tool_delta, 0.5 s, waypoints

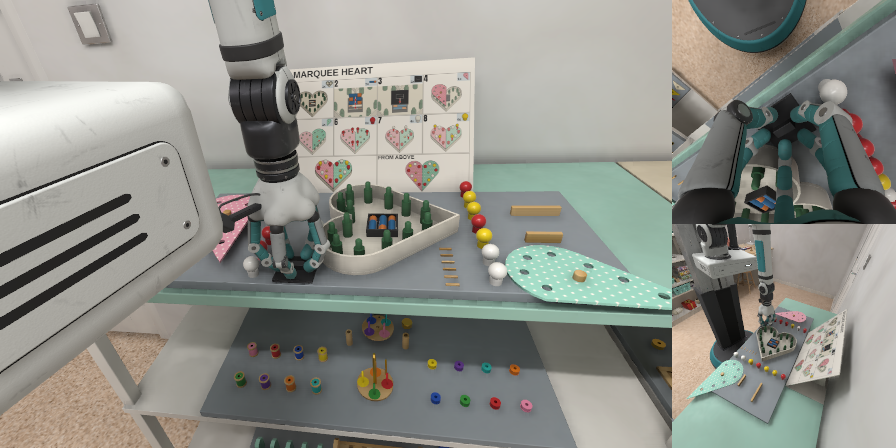R -94 338 455, 0 100 0, 14 0 99, 34, tips 0 -26 147, 25 -8 147, 15 21 147, -13 20 146, -24 -8 146. Base. Camera 1179, -4 52 85, 100 8 0

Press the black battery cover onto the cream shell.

R500500504500500501493t500505500i495501500m497496500r501497501l504502500 B500500500
